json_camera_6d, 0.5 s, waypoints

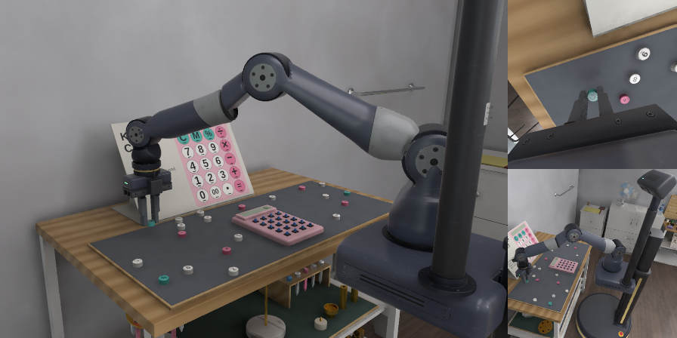R -263 127 1129, -1 97 26, 74 -17 66, 20. Base. Camera 474, 1 -97 -26
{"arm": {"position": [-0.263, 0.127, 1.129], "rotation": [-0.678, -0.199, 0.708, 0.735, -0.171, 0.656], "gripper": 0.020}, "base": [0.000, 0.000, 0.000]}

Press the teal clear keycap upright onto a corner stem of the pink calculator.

{"arm": {"position": [-0.165, 0.104, 1.145], "rotation": [0.094, -0.262, 0.960, 0.995, 0.033, -0.089], "gripper": 0.000}, "base": [0.000, 0.000, 0.001]}
